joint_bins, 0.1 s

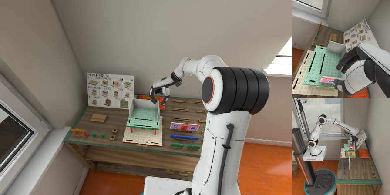R joints -1 25 93 18 75 -106, 602 143 1016, -19 0 -98, 32 95 -6, 31, tips 22 40 177, 33 93 178, 9 93 178, -14 57 94, -31 56 83. Torso joints 545. Base. Camera 23 165 1615, 71 8 -70, 11 -99 0

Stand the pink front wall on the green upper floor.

124 117 140 129 104 159 59 128 128 128 128 128 128 128 128 128 128 128 128 128 128 128 128 128 128 128
